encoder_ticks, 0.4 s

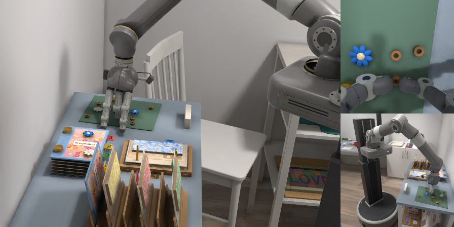R joints 2 63 27 82 -43 50 -97, 657 188 18, -4 6 -100, -47 88 7, 8, tips 0 -18 158, 30 104 172, 0 13 160, -30 110 169. Torso joints 830. Base. Camera -428 1441 866, 51 -73 -45, -79 -60 7
2070,2770,2353,2977,1556,2618,947,8,0,-18,158,30,104,172,0,13,160,-30,110,169,830,0,0,2048

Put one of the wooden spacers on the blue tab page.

2061,2698,2396,3062,1540,2640,872,0,0,-15,156,30,101,173,0,9,158,-30,103,172,830,0,0,2048
